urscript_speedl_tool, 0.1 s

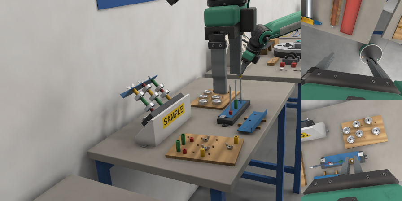R 393 426 1536, -40 88 24, 53 0 85, 14. L 122 158 556, 0 100 0, 43 0 90, 110. Base. Camera 611, -3 32 95, 99 10 0

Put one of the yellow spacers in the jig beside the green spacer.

speedl(in_tool([-0.068, -0.006, 0.115, 0.00, 0.00, 0.00]), a=5) # right
rq_move(255) # right
speedl(in_tool([-0.011, -0.008, 0.000, 0.00, 0.00, 0.00]), a=5) # left
rq_move(0) # left
set_base([0.000, -0.001, -0.01])
